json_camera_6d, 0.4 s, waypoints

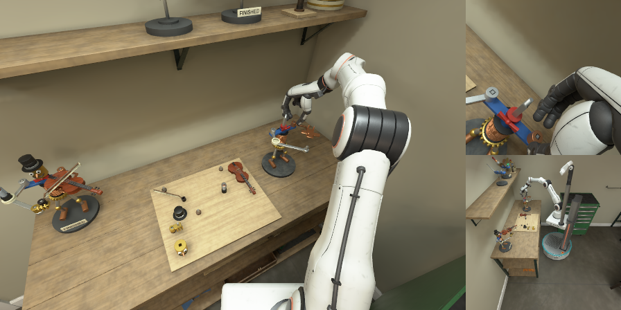R 268 -160 927, 1 69 72, -65 -55 53, 33, tips 21 39 177, 34 93 178, 9 93 178, -14 59 91, -30 56 84. Base. Head 0 45. Camera 803, 0 -70 -71
{"arm": {"position": [0.268, -0.160, 0.927], "rotation": [-0.760, 0.472, -0.446, -0.649, -0.545, 0.530], "gripper": 0.033, "thumb": [0.021, 0.039, 0.177], "index": [0.034, 0.093, 0.178], "middle": [0.009, 0.093, 0.178], "ring": [-0.014, 0.059, 0.091], "little": [-0.030, 0.056, 0.084]}, "base": [0.000, 0.000, 0.000], "head": [-0.001, 0.787]}

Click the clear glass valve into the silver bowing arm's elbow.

{"arm": {"position": [0.221, -0.190, 0.863], "rotation": [-0.694, 0.519, -0.499, -0.720, -0.496, 0.486], "gripper": 0.033, "thumb": [0.021, 0.039, 0.177], "index": [0.034, 0.094, 0.178], "middle": [0.009, 0.093, 0.178], "ring": [-0.014, 0.057, 0.093], "little": [-0.030, 0.056, 0.084]}, "base": [0.000, 0.000, 0.000], "head": [-0.001, 0.786]}
